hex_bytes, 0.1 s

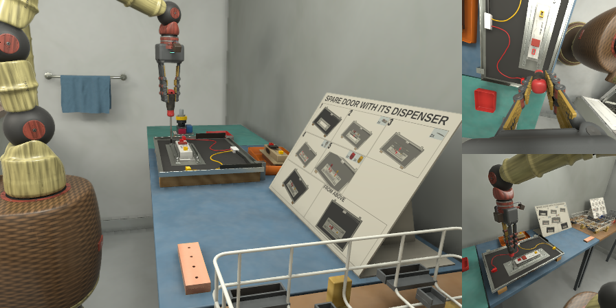R -217 113 1257, 0 100 0, -86 0 -51, 30. Camera 301, 1 25 97, 100 -2 0

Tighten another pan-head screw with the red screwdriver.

8027FC7FF802802530FFF
